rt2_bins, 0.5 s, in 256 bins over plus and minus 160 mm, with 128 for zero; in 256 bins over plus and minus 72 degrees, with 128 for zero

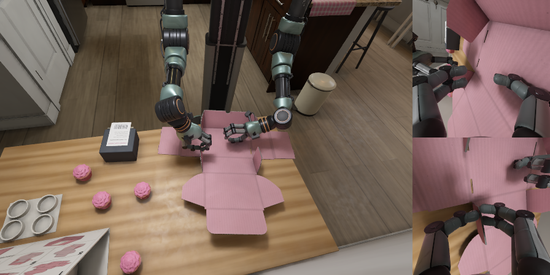R 486 -114 843, 1 45 -89, 1 89 45, 1, tips 0 -12 130, 12 6 131, -12 6 131. L 422 -13 827, 8 -88 -47, -23 44 -87, 42, tips 0 29 128, 12 -30 131, -12 -30 131. Base. Camera 913 -143 1506, -59 6 -81, 1 100 6

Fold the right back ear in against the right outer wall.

0 96 128 111 128 128 128 255 128 132 125 128 124 126 128 124 126 128 128 128 128 128 128 143 128 128 127 128 128 128 128 128 128 128 128 128
